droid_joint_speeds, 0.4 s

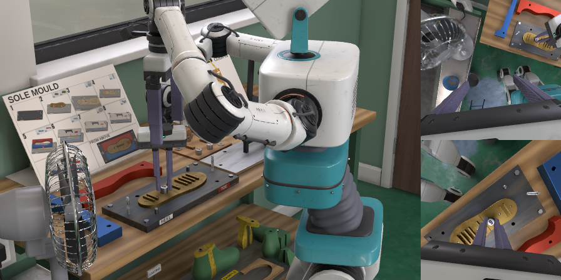R joints 98 15 -108 95 -83 73 147, 430 -25 53, -1 0 -100, 94 35 -1, 19. L joints 144 65 -100 114 -51 115 -124, 301 300 359, 0 0 -100, 0 -100 0, 128. Torso joints 336. Base. Camera -152 1599 887, 25 -89 -38, -97 -26 -1

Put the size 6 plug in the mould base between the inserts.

[-0.04, -0.01, -0.02, -0.01, -0.04, -0.03, 0.00, 1.00, 0.00, 0.00, 0.00, 0.00, 0.00, 0.00, 0.00, 0.00, 0.000, 0.000, 0.000, 0.000]
